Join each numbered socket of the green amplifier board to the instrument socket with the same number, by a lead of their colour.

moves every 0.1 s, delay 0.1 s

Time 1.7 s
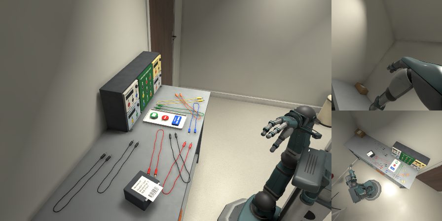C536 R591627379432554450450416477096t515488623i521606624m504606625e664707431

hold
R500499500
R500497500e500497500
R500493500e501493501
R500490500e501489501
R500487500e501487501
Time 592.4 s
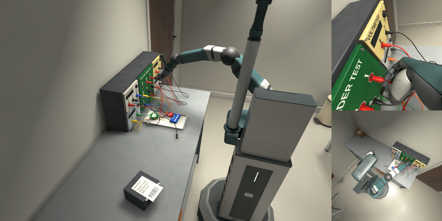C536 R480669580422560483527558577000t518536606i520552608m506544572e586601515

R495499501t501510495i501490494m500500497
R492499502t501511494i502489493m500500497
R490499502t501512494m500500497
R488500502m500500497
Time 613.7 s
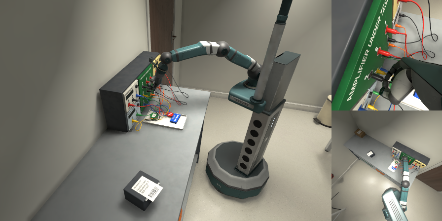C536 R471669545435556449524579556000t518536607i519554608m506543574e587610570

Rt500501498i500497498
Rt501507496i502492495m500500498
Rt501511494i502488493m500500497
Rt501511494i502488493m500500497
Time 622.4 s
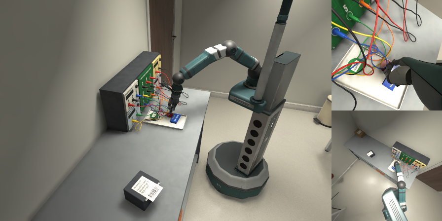C536 R505697521462574445534567566000t532578594i528609621m506540564e594605558

R494507485
R495507486499499501500
R495507486499499501500
R496507488499499501500i499505498
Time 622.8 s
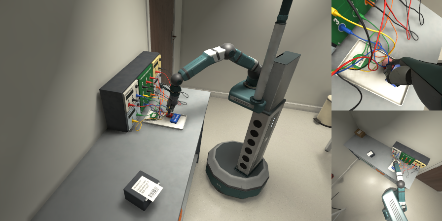C536 R502697517463574444533567567000t532578594i530610621m506540564e592609556

R498507491
R499507493i498505498
hold
Ri498505499
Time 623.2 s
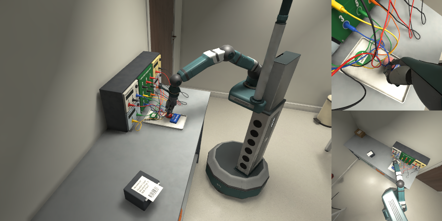C536 R501698514463574444532567567000t532578594i530609621m506540564e591611555

hold
Ri498506498
hold
Ri498507497
R501506496
R502501498
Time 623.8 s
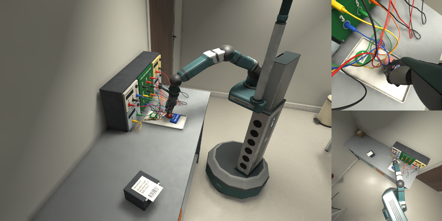C536 R501697514463574444532567567000t532578594i529609622m506540564e591611555

R503495501
R505492505500501501500
R506491509500502501500i501500500
R508496516500503500500i501496502
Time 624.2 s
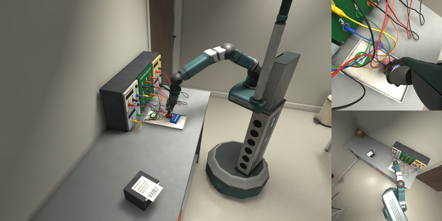C536 R502695516462574444532567567000t532578594i527615619m506540564e593608556

R509500521500503500500i501495502
R508503519500502500500
R505504514500502500500
R502505508
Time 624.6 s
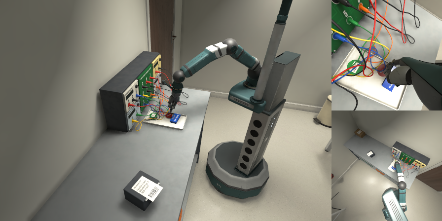C536 R506695523460574445534567565000t532578594i528610621m506540564e596602560

R500505504
R500503501
hold
hold
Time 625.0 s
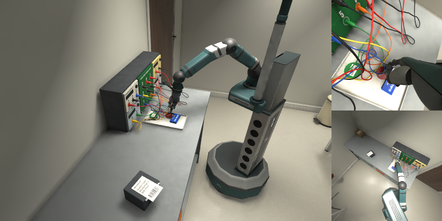C536 R506697525460574446535567565000t532578594i528610621m506540564e596602560

hold
R501502500
R502504500
R502504500
R501503499
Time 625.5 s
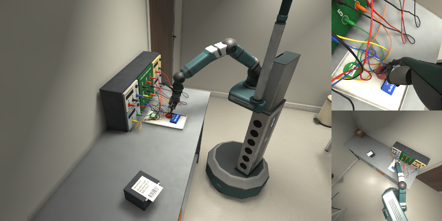C536 R506698525460574446535567565000t532578594i528610621m506540564e596602560

R499502498
R497502498
R495502497
R494502496500499500500
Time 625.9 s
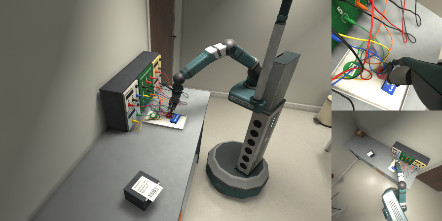C536 R505699524460574446535567565000t532578594i528610621m506540564e595603560

R494501496
R494501496
R494500497
R495499497
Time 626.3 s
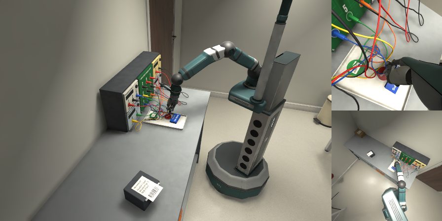C536 R503700522460574445535567566000t532578594i528610621m506540564e593606559

hold
hold
R500500500
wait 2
R498500500
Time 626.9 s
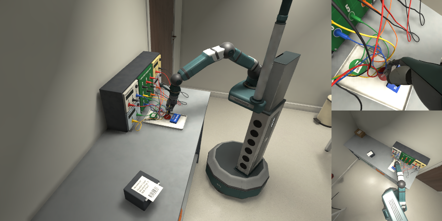C536 R502700522460574445535567566000t532578594i528610621m506540564e592608558

R496500499
R495500498
R494500497
R495500497
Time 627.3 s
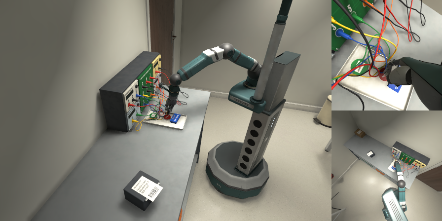C536 R500700521460574445535567566000t532578594i528610621m506540564e591609558

R497500498
hold
hold
R505497502
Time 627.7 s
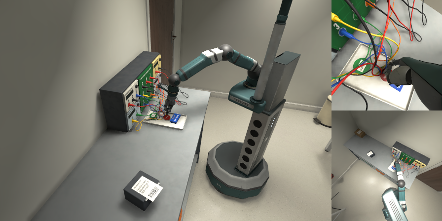C536 R499700520460574445535567566000t532578594i528610621m506540564e590611558

R510493503500499501500
R515487503
R518482503
R521476504
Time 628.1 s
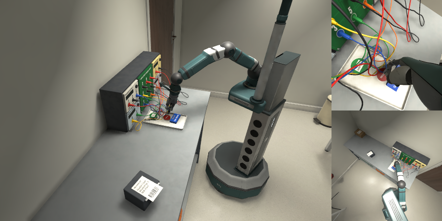C536 R503697521460573445533568566000t532578594i528610621m506540564e594605559

R524470505500499499500
R527467508500498500500
R527467512
R528466519500498501500
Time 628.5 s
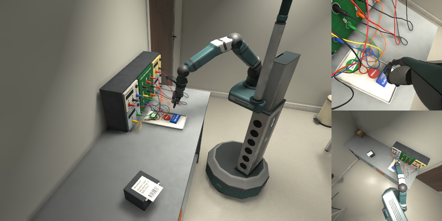C536 R513684524460573444532568566000t532578594i528610621m506540564e604593562

R529465526500498502500
R530464531500498502500
R530464534500498502500
R530465535501498502500
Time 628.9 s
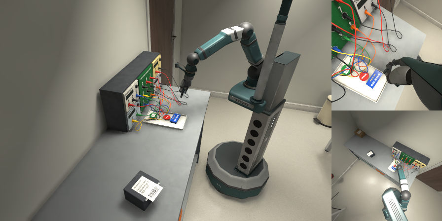C536 R526669534459572443528569567000t532578594i528610621m506540564e620580570

R530465536501498503500
R530465536501499503500
R529465535501500503500
R526468532501500502500
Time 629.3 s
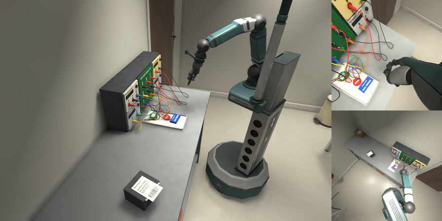C536 R539654549457570443524570568000t532578594i528610621m506540564e640572579

R523473529501500502500
R517480522
R511486515501500501500
R505493508
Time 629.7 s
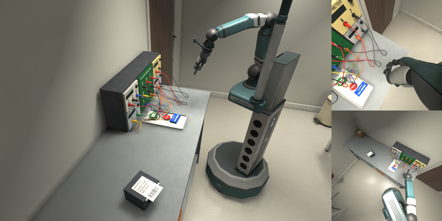C536 R549642561454569444521570568000t532578594i528610621m506540564e656569583

hold
hold
hold
hold
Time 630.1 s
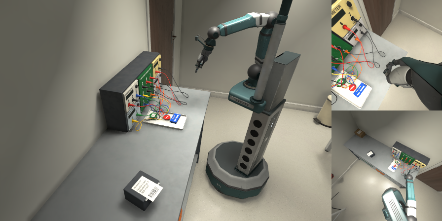C536 R551640563454569444521570569000t532578594i528610621m506540564e659569584

hold
Rt500493508i499499500m500499504
Rt497473523i497498502m500500524
Rt490438532i494497503m499526553
Rt487423522i494496502m498559555
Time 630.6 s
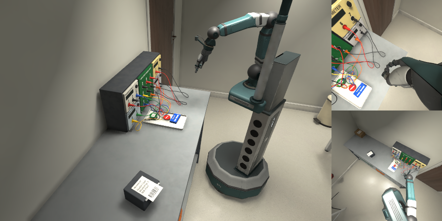C536 R551640563454569444521570569000t532565609i527610622m506538578e658569584

Rt486436508m499558537
Rt490461497m500540511
Rt494482496m500521500
Rt498493498
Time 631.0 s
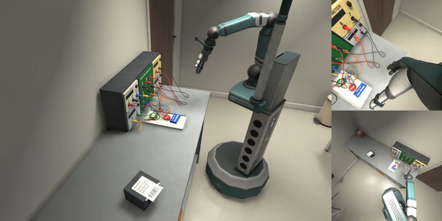C536 R551640563454569444521570569094t517492624i521606624m504597626e658569584

hold
hold
hold
hold
